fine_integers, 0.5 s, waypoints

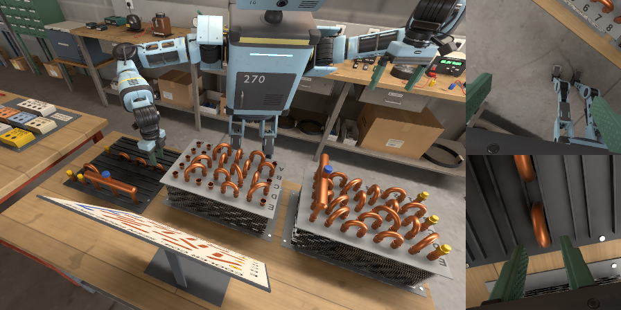R 373 -462 80, 0 1 -100, -93 37 0, 36. L 409 331 440, 0 0 -100, 0 -100 0, 110. Base. Camera 1027 -200 705, -74 6 -67, 4 100 5
37290,-46152,7998,-17632,25914,65,3629,40929,33148,43997,-31391,-16,33,11000,0,0,0

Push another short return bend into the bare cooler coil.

37102,-46820,3440,-17546,25988,51,3629,40928,33151,43993,-31390,-15,36,11000,-13,-14,-1
